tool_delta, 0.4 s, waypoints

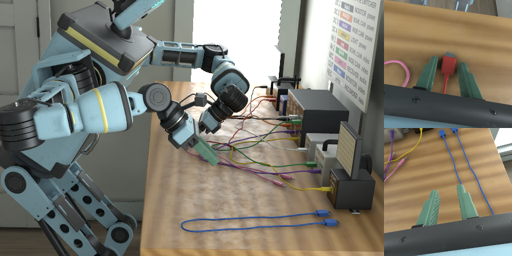R 71 526 1301, 71 71 3, 3 0 -100, 30. L 12 664 1810, -70 71 8, 11 0 99, 35. Base. Camera 679, 1 33 94, 100 -4 0

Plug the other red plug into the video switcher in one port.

L499500502501500500465 B500500500
